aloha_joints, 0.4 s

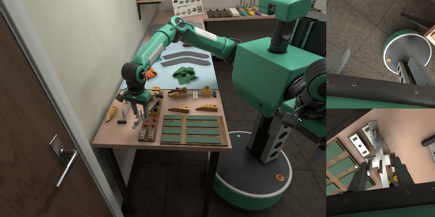R joints 119 10 -125 64 -51 80 0, 711 -67 936, 0 0 -100, 67 -74 0, 47. L joints 149 74 -114 117 120 -112 46, 398 399 1059, 0 0 -100, 0 -100 0, 110. Torso joints 454. Base. Camera 828 599 1492, -25 -74 -63, -93 37 -7
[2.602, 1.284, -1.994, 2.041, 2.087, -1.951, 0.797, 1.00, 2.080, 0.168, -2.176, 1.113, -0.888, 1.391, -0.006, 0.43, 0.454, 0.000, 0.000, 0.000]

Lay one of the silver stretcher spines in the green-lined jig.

[2.602, 1.282, -1.994, 2.040, 2.088, -1.951, 0.797, 1.00, 2.180, 0.133, -2.205, 1.315, -0.825, 1.301, 0.614, 0.34, 0.454, 0.000, 0.000, 0.000]
